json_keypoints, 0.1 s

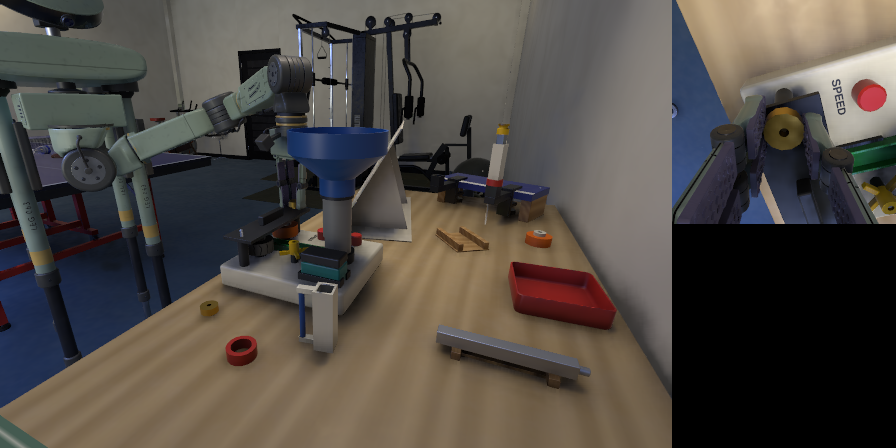R 719 257 121, 0 0 -100, 100 5 0, 25. Base. Camera 1266 -189 313, -65 68 -34, 72 69 0
{"arm": {"points": [719.4, 256.7, 241.3, 696.8, 255.7, 121.3, 741.8, 258.0, 121.2]}, "base": [0.0, 0.0, 0.000]}

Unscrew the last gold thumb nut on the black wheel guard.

{"arm": {"points": [719.4, 256.7, 241.2, 703.6, 247.7, 121.2, 734.9, 265.9, 121.1]}}
